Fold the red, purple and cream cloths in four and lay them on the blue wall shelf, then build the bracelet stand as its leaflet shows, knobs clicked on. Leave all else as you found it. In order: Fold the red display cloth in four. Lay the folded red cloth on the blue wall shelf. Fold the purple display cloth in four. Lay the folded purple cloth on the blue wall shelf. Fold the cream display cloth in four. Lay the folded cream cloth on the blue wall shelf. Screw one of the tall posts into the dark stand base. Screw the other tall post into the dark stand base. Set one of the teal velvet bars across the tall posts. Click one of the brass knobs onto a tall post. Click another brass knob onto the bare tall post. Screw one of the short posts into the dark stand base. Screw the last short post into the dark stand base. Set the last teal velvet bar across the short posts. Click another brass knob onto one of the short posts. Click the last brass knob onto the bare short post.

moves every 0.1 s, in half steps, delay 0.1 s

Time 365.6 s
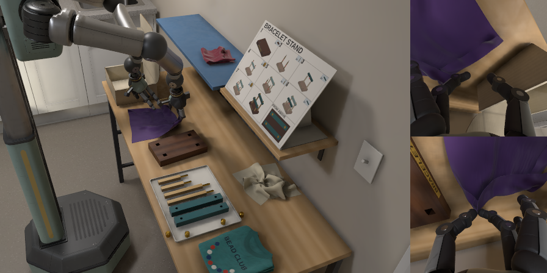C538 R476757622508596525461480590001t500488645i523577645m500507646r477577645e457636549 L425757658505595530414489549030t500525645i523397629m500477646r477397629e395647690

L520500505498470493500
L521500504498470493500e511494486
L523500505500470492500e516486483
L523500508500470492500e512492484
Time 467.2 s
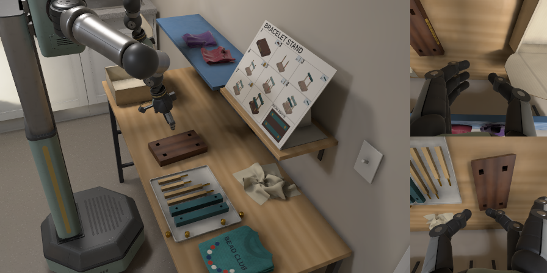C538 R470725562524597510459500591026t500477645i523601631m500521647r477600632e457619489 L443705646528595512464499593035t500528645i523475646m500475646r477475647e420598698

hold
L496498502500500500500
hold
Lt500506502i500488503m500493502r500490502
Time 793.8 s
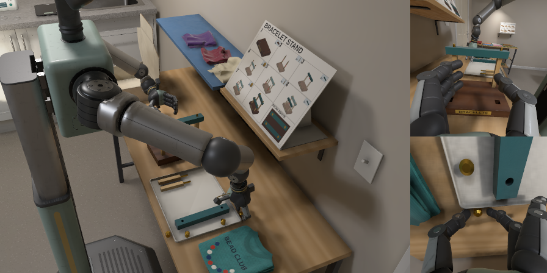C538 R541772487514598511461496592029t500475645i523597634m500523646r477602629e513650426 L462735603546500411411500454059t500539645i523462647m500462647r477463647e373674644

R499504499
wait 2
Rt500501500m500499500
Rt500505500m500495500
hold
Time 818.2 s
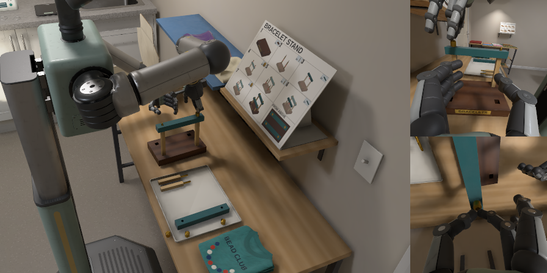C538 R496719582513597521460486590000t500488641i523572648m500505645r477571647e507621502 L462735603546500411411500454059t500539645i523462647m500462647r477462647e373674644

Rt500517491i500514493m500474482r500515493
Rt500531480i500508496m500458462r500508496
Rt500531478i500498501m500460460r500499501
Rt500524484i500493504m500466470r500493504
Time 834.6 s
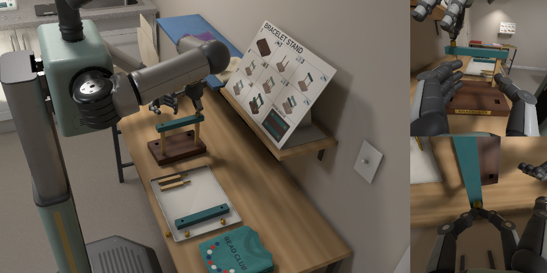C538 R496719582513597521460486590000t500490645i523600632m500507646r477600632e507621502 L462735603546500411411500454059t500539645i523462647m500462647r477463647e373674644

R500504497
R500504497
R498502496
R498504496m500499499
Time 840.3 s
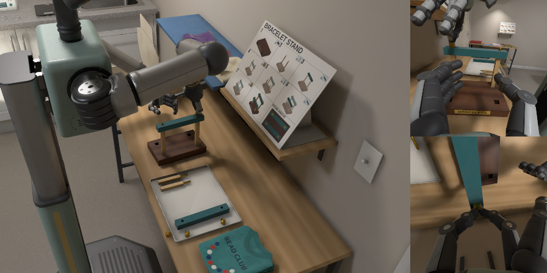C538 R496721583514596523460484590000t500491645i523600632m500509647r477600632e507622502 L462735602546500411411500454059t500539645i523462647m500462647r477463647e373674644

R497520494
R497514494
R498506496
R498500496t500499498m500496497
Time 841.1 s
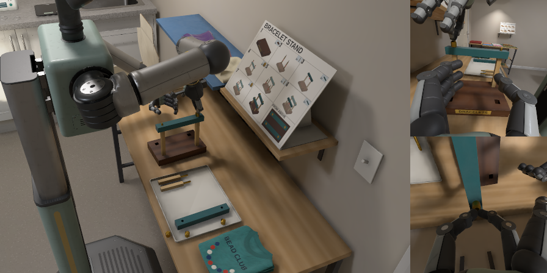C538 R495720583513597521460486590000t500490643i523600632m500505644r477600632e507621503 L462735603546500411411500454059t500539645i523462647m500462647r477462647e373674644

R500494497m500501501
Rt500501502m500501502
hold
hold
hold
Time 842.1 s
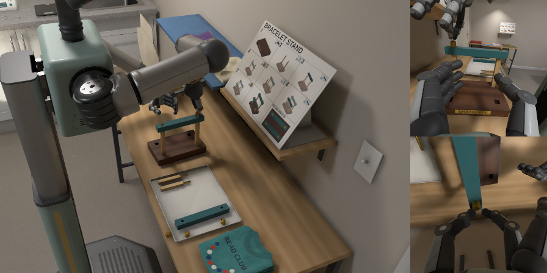C538 R495719583514597520460487591013t500484645i523602630m500515646r477602629e507620503 L462735603546500411411500454059t500539645i523462647m500462647r477462647e373674644

R498500496494502497500t500494500
R498500496494504497500
R498500496494504497500
R500500497
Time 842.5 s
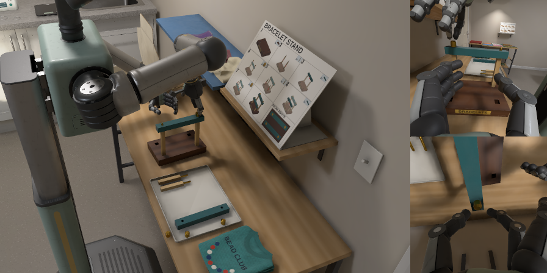C538 R496719583516597516461491592031t500475645i523602629m500524647r477602629e505620506 L462735603546500411411500454059t500539645i523462647m500462647r477463647e373674644

R500502497
R498504496499500499500
R498506496
R499506499
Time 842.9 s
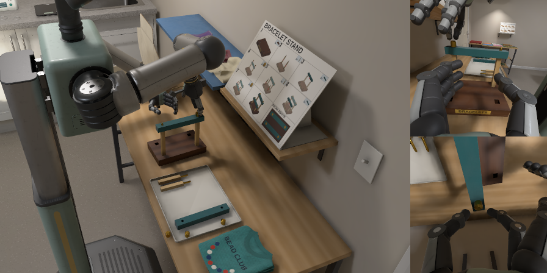C538 R496720582517598514462493592031t500475645i523602629m500524647r477603629e504620507 L462735603546500411411500454059t500539645i523462647m500462647r477463647e373674644

R499508499
R499508499497500500500
R498508496
R498508496
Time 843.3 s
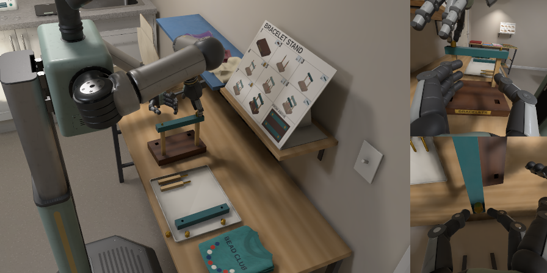C538 R496722582517598513462495592031t500475645i523602629m500524647r477603629e503621509 L462735603546500411411500454059t500539645i523462647m500462647r477463647e373674644

R500508497
R500506497
hold
R497500497
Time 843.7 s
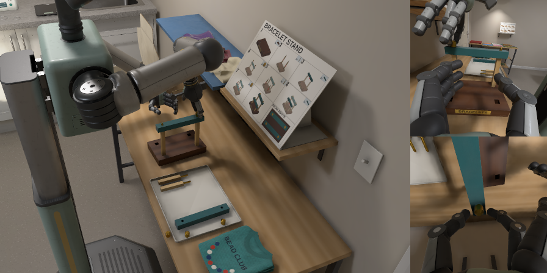C538 R496724582517598512462495592031t500475645i523602629m500524647r477603629e503623509 L462735603546500411411500454059t500539645i523462647m500462647r477463647e373674644

hold
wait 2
R497498497
R496498496
R494498497
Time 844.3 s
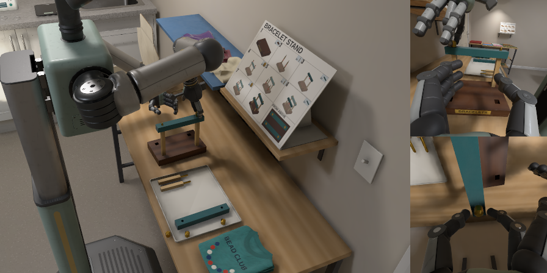C538 R495724582517598512462495592031t500475645i523602629m500524647r477603629e503623509 L462735603546500411411500454059t500539645i523462647m500462647r477463647e373674644

R494498497
hold
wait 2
Rt500504500m500497500
Rt500505500m500495500
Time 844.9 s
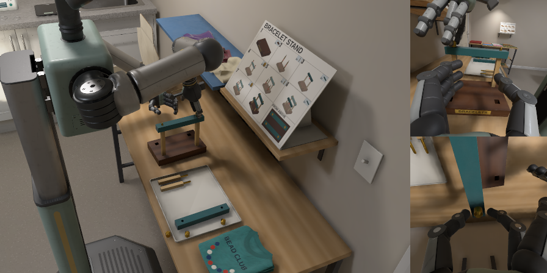C538 R495724582517598512462495592031t500475645i523602629m500524647r477603629e503623509 L462735603546500411411500454059t500539645i523462647m500462647r477463647e373674644

Rt500505500
Rt500505500m500495500
Rt500505500m500495500
Rt500505500m500495500
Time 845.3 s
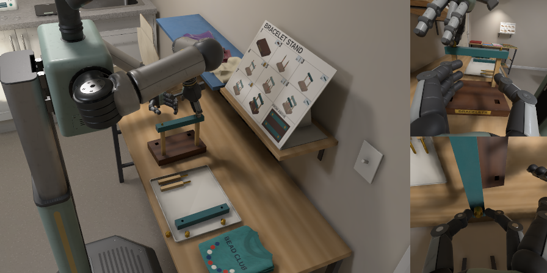C538 R495724582517598512462495592020t500480645i523602629m500518647r477603629e503623509 L462735603546500411411500454059t500539645i523462647m500462647r477463647e373674644

Rt500505500m500495500
Rt500503500m500495500
Rt500504498i500499501m500494497r500499501
Rt500508496i500495504m500488494r500496504
Rt500511495i500494505m500483492r500494505
Rt500511495i500494505r500494505
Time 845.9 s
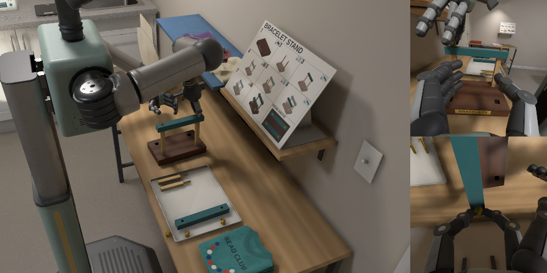C538 R495724582517598512462495592013t500484645i523601630m500514646r477602630e503623509 L462735603546500411411500454059t500539645i523462647m500462647r477463647e373674644

Rt500511496i500494505m500483493r500494505
Ri500493505r500494505
Rt500511496i500493504m500482493r500493505
Rt500512495i500493504m500482492
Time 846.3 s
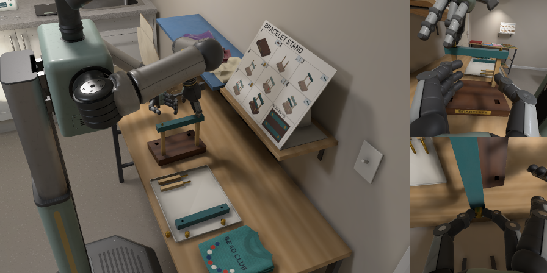C538 R495724582517598512462495592011t500485644i523593636m500514646r477595636e503623509 L462735603546500411411500454059t500539645i523462647m500462647r477462647e373674644

Ri500493504
Ri500493504r500496503
Ri500494503r500495503
R498496496i500494503r500496502
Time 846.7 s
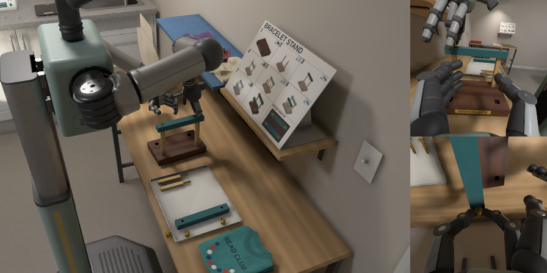C538 R495724582517598512462495592011t500485645i523585641m500514646r477589640e503623509 L462735603546500411411500454059t500539645i523462647m500462647r477463647e373674644

Ri500495503r500499500
R500494497r500499501
R499494499r500497502
R499494499r500498501
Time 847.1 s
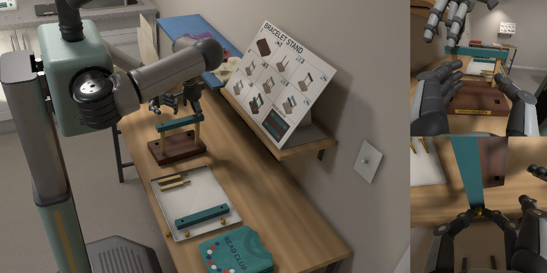C538 R495724582517598512462495592011t500485645i523579645m500514646r477586642e503623509 L462735603546500411411500454059t500539645i523462647m500462647r477463647e373674644

Rr500502499
R498496496r500501499
hold
Rr500501499
Rr500499500
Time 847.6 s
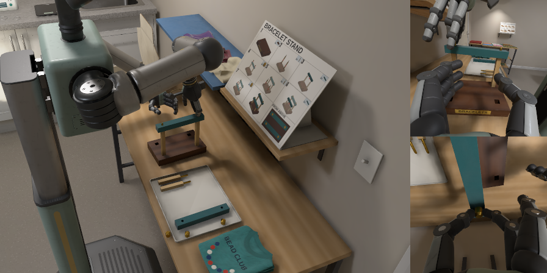C538 R495723582517598512462495592011t500485645i523578645m500514646r477584643e503622509 L462735603546500411411500454059t500539645i523462647m500462647r477463647e373674644

Rr500497501
hold
Rr500496502
Rr500496502
hold
R498500496
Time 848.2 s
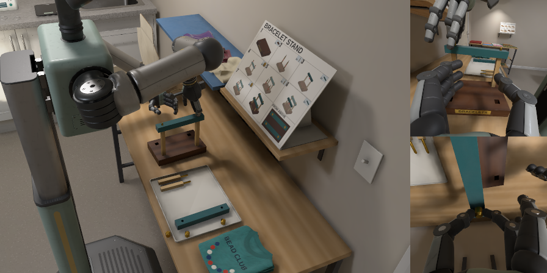C538 R495723582517598512462495592011t500485645i523578645m500514646r477579645e503622509 L462735603546500411411500454059t500539645i523462647m500462647r477462647e373674644

hold
R500502497
R499502499
hold
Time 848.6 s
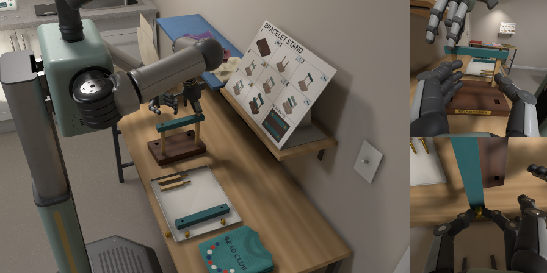C538 R495724582517598512462495592011t500485645i523578645m500514646r477578645e503623509 L462735603546500411411500454059t500539645i523462647m500462647r477463647e373674644

R498500496
hold
hold
hold
Rt500506498m500491497
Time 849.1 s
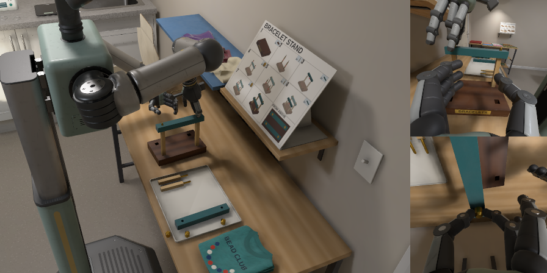C538 R495724582517598512462495592011t500485644i523578645m500514646r477578645e503623509 L462735603546500411411500454059t500539645i523462647m500462647r477463647e373674644

R499498499t500501500m500499500
Rt500499500m500501500
hold
Rt500499500m500500499
Rt500499500m500501500
Rt500495500i500502499m500505500r500502499
Rt500491500i500513493m500507500r500513493
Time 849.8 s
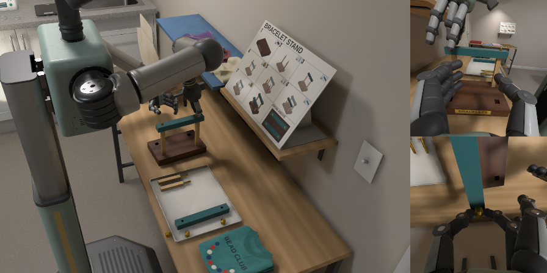C538 R495724582517598512462495592016t500482645i523578645m500516646r477578645e503623509 L462735603546500411411500454059t500539645i523462647m500462647r477463647e373674644

Rt500493500i500514492r500518489
Rt500496500i500514492r500518488
Ri500513491r500513491
Ri500510492r500508494
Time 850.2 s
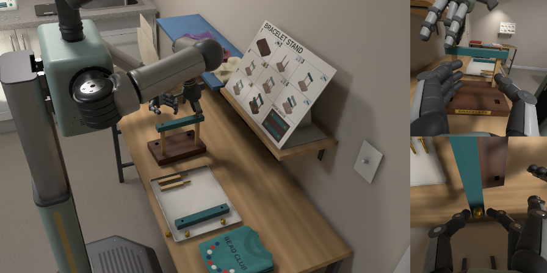C538 R495724582517598512462495592030t500475645i523593637m500523646r477596634e503623509 L462735603546500411411500454059t500539645i523462647m500462647r477462647e373674644

Ri500507494
Rr500502498
hold
hold
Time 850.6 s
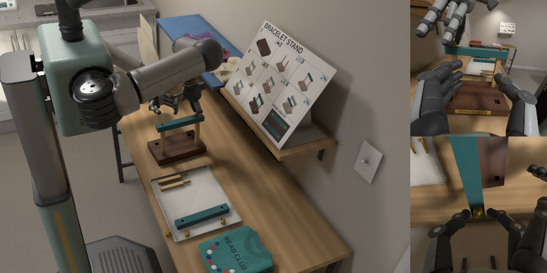C538 R495724582517598512462495592030t500475645i523602630m500523646r477601630e503623509 L462735603546500411411500454059t500539645i523462647m500462647r477462647e373674644

R498492496r500503497
R498482496e494484503
R497466497
R496458496
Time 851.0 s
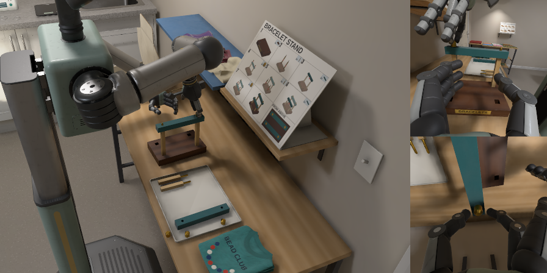C538 R495722582517598512462495592030t500475645i523602630m500523646r477600631e503621509 L462735603546500411411500454059t500539645i523462647m500462647r477463647e373674644

R495468487
R496482475500498500500
R500492456499496501500
R501496441
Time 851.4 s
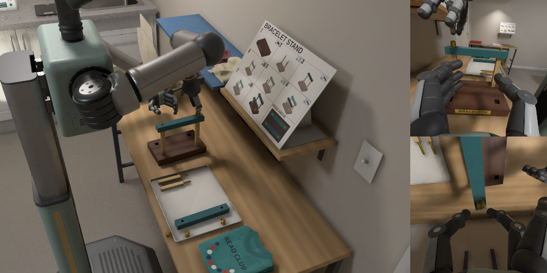C538 R494716579517598513461495592030t500475645i523602630m500523646r477600631e504617506 L462735603546500411411500454059t500539645i523462647m500462647r477463647e372674644

R503498423499498501500
R503498412499498501500
R503496407497496503500e528492433
R504496405e525488427
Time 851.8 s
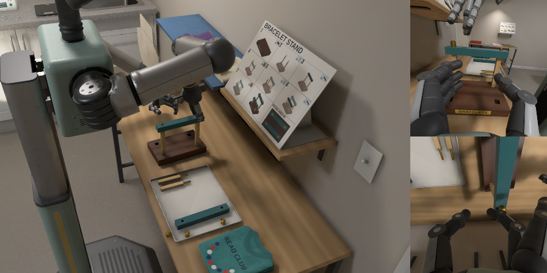C538 R495716563516598512459495591030t500475645i523602630m500523646r477600631e510616494 L462735603546500411411500454059t500539645i523462647m500462647r477463647e373674644

R503498412499498501500e521492431
R500502418497498503500
R501506426497496503500
R501510429497496503500
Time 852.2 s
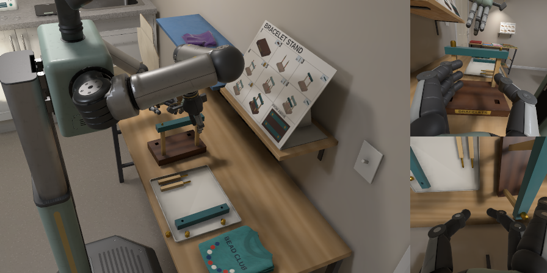C538 R496716544514598511457496590030t500475645i523602630m500523646r477600631e515614479 L462735603546500411411500454059t500539645i523462647m500462647r477463647e373674644

R501516432497498503500
R501524432497498506500
R501532432497496506500
R502536433497496503500e507522446
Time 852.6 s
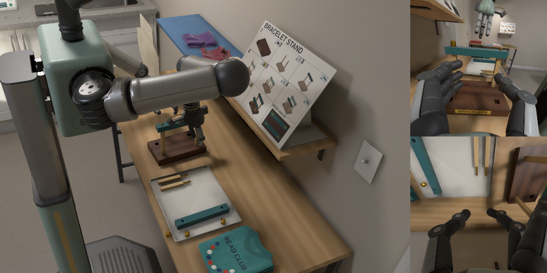C538 R496720530511599510455496589030t500475645i523602630m500523646r477601631e518617465 L462735603546500411411500454059t500539645i523462647m500462647r477463647e373674644

R501540435497496503500e504522449
R499544436499498504500e501528449
R498546438499498504500
R498546438499496504500
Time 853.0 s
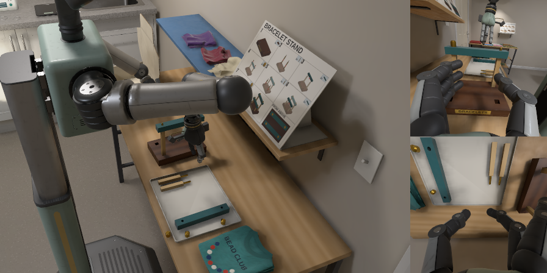C538 R497729517508599509453496588030t500475645i523602630m500523646r477601631e519622453 L462735603546500411411500454059t500539645i523462647m500462647r477462647e373674644

R497546439497496503500
R494546439497496503500
R491544439499496504500
R490540441499498504500
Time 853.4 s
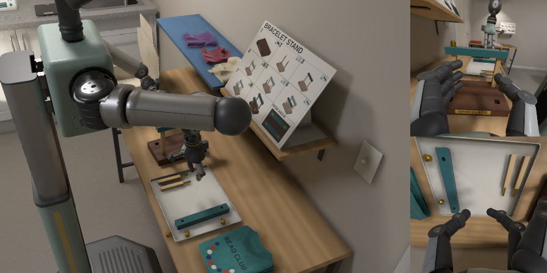C538 R496740503505600507451497587030t500475645i523602630m500523646r477601631e518630441 L462735603546500411411500454059t500539645i523462647m500462647r477463647e373674644

R486538442500498503500e484538441 Le503500500
R484534444500498503500e478540436
R480530443499498501500e474542437
R477528443500498500500e468538437
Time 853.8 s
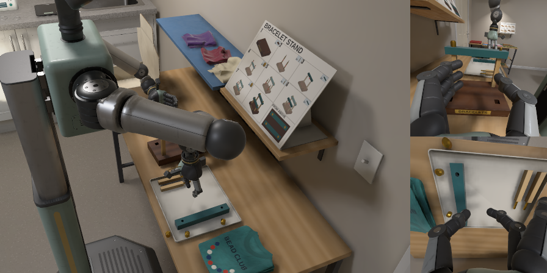C538 R493748491503600506449496586030t500475645i523602630m500523646r477601631e514638428 L462735603546500411411500454059t500539645i523462647m500462647r477463647e373674644

R471528443500498500500e467532439
R469528443500498500500e466524440
R464526444e457530438
R462526445501498499500e450528434
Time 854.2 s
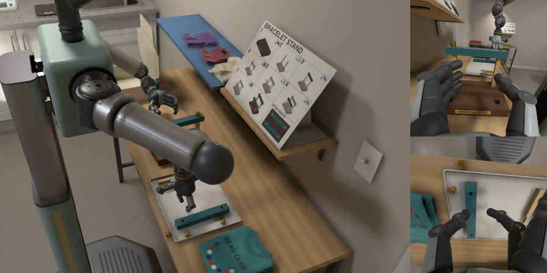C538 R488754479503600506448496585030t500475645i523602630m500523646r477601631e507645414 L462735603546500411411500454059t500539645i523462647m500462647r477463647e373674644

R457524443
R456524445500498500500
R462520456e450514448
R468514464501498501500e455506458
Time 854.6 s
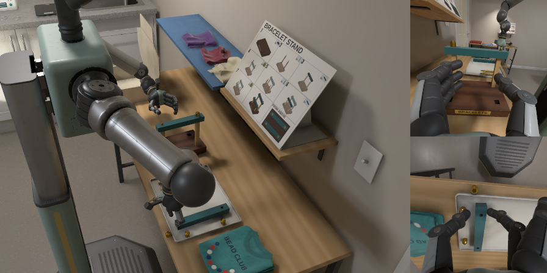C538 R479760467503600506447497585030t500475645i523602630m500523646r477601631e497649401 L462735602546500411411500454059t500539645i523462647m500462647r477463647e373674644

R479508475e469498471
R488504486
R493504493
hold
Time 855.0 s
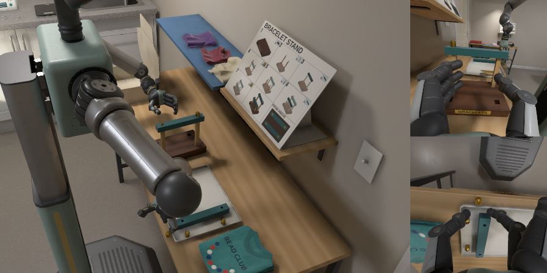C538 R475761462503600506446496584030t500475645i523602630m500523646r477601631e489650394 L462735602546500411411500454059t500539645i523462647m500462647r477463647e373674644

hold
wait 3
R499498501
hold
hold
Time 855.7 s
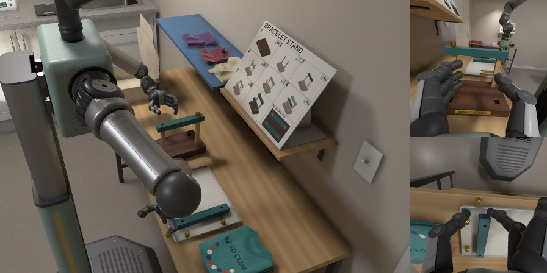C538 R475761462503600506446496584030t500475645i523602630m500523646r477601631e489650394 L462735602546500411411500454059t500539645i523462647m500462647r477463647e373674644

R499500499
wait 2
R499500499
R499502499
R499506499500502500500
R499508499
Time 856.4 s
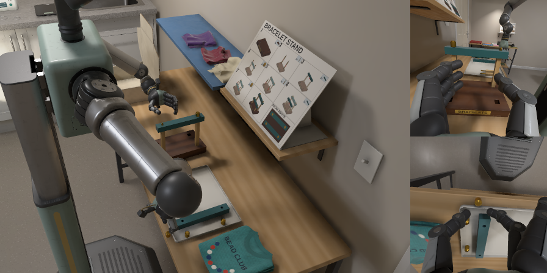C538 R475762462503600506446496584030t500475645i523602630m500523646r477601631e489650394 L462735602546500411411500454059t500539645i523462647m500462647r477462647e373674644

R497512497500504500500
R497514497500506500500
R497516497500506500500
R497514500500504500500
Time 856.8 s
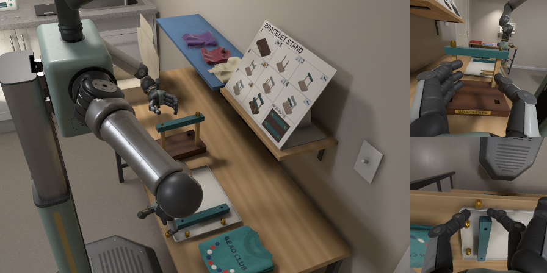C538 R475764462503600506449496586030t500475645i523602630m500523646r477601631e490651395 L462735602546500411411500454059t500539645i523462647m500462647r477463647e373674644

R497514500500504500500
R499516499500504500500
R499516499500506500500
R499514499
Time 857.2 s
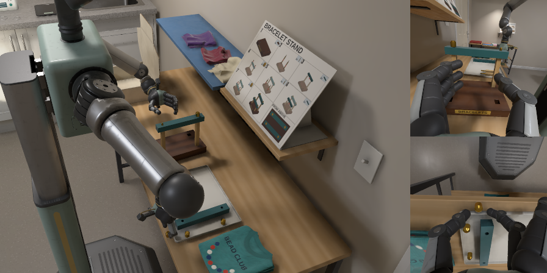C538 R475768462503600506452497588030t500475645i523602630m500523646r477601631e491653396 L462735602546500411411500454059t500539645i523462647m500462647r477463647e373674644

R497512497500504500500
R499508499
R497506500501502499500
hold
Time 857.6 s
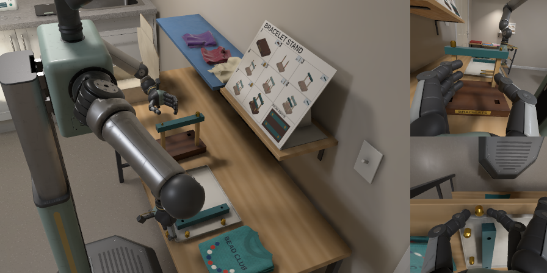C538 R474771462503600505455497589030t500475645i523602630m500523646r477601631e491655397 L462735602546500411411500454059t500539645i523462647m500462647r477463647e373674644

hold
hold
R500502500
R500504500
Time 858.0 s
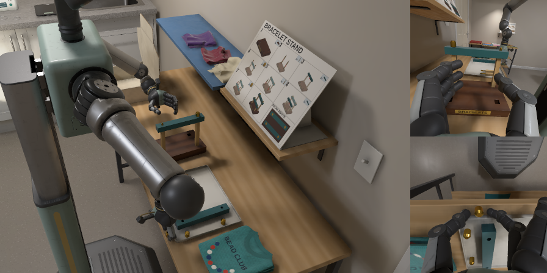C538 R474771462504600506455497589030t500475645i523602630m500523646r477601631e491655396 L462735602546500411411500454059t500539645i523462647m500462647r477463647e373674644

R500504500
R499502499
hold
R499500499
hold
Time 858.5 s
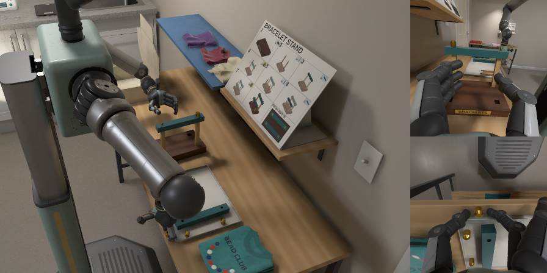C538 R474772462504600506455497589030t500475645i523602630m500523646r477601631e491655397 L462735602546500411411500454059t500539645i523462647m500462647r477463647e373674644

hold
Rm500496501
Rt500507501m500492498
Rt500510499m500491497
Rm500491497
Rm500493498
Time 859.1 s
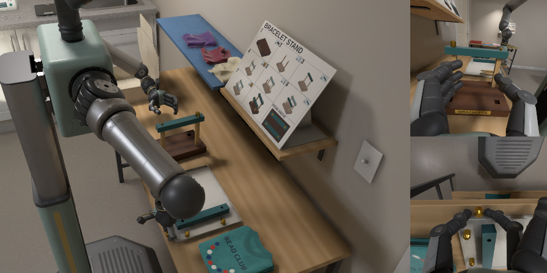C538 R474772462504600506455497589020t500479645i523602630m500517645r477601631e491655397 L462735602546500411411500454059t500539645i523462647m500462647r477463647e373674644

Rm500494499
Rt500504499m500493498
hold
Rm500494498
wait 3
R499496499
R499492499
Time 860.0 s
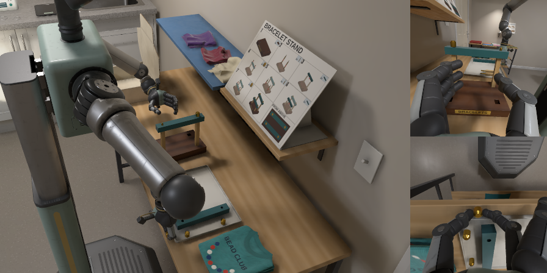C538 R474772462504600506455497589014t500482645i523602630m500514645r477601631e491655397 L462735602546500411411500454059t500539645i523462647m500462647r477462647e373674644

R497488500
R497484500
R499482499
R499480499
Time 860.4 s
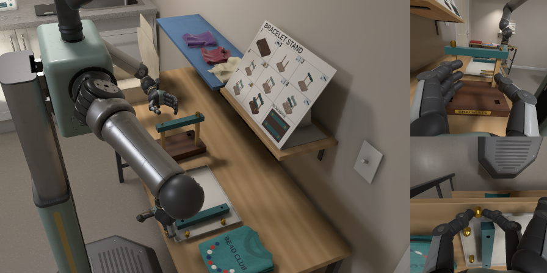C538 R474769462504600506455496589014t500482645i523602630m500514645r477601631e491654396 L462735602546500411411500454059t500539645i523462647m500462647r477463647e373674644

R499480499
R499484499
R499488499
R499490499
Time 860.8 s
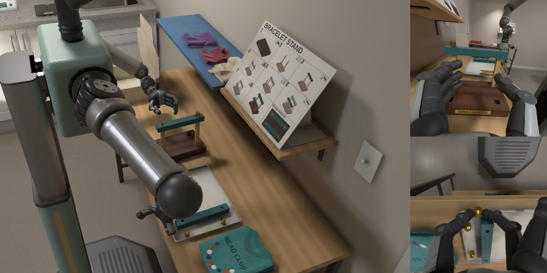C538 R474766462504600506455496589014t500482645i523602630m500514645r477601631e490653395 L462735602546500411411500454059t500539645i523462647m500462647r477463647e373674644

R500494500
hold
hold
R499498499
hold
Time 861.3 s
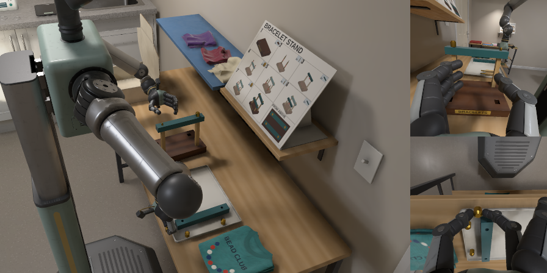C538 R474765462504600506455496589014t500482645i523602630m500514645r477601631e490652395 L462735602546500411411500454059t500539645i523462647m500462647r477463647e373674644

hold
R503496503
R507492507
R515486517
R522480523
